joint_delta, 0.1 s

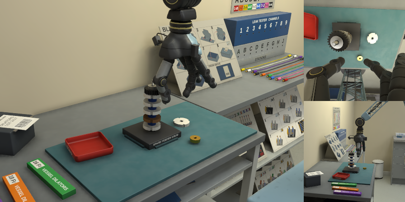R joints 13 14 14 122 -5 44 95, 577 -2 161, 0 0 -100, -1 -100 0, 56, tips 0 -41 176, 30 122 160, 0 38 178, -30 122 160. Torso joints 502. Camera -60 639 505, 70 -60 -38, -65 -76 2

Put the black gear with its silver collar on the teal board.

R499497522438502568517501t500500500i500504497m500501500r500503497
